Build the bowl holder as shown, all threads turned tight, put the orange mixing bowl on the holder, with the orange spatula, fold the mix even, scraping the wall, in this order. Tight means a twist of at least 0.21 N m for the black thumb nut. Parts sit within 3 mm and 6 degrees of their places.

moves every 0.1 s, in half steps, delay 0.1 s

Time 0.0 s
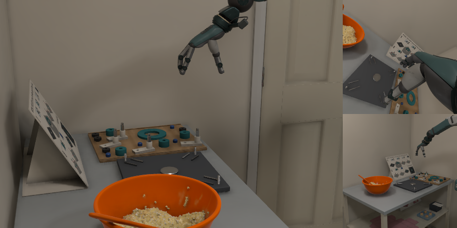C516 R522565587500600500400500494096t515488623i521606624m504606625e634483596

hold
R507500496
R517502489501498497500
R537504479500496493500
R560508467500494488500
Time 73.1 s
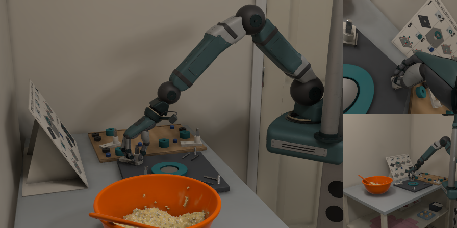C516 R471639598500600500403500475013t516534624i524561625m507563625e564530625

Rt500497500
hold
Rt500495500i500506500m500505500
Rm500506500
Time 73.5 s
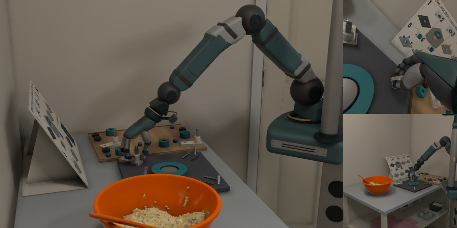C516 R471639598500600500403500475023t515527624i524565625m507566625e564530625

hold
hold
Rt500499500
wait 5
R500490500
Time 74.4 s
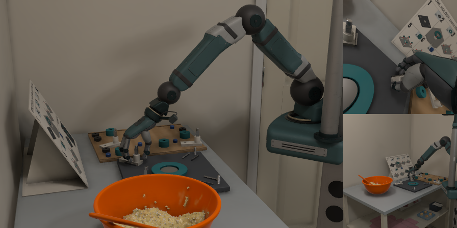C516 R471639598500600500403500475033t515523624i524571625m507571625e564530625

R500476500
R500454500
R498440504500502500500
R490444522500504500500
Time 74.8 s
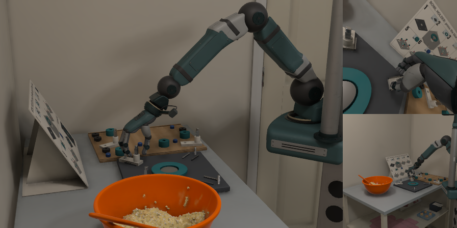C516 R471633598500600500403500475033t515523624i524571625m507571625e566528626

R480460548500510500500
R467478572500514500500
R460492591500518500500
R457500600500518500500
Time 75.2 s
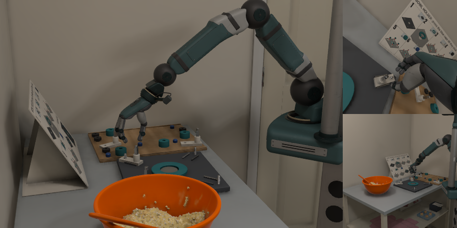C516 R466625609500600500402500483033t515523624i524571625m507571625e568526630

R456500603500518500500
R456500603500518500500
R456500603500518500500
R457500605500518500500
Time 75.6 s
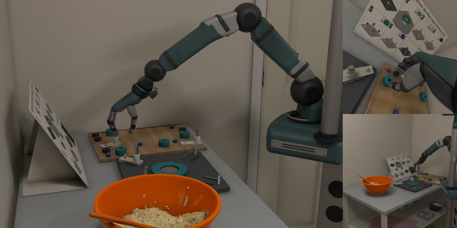C516 R456625629500600500400500496033t515523624i524571625m507571625e563529636

R458500602501516502500
R464506589501514502500
R472512572501510502500
R484510543500506500500
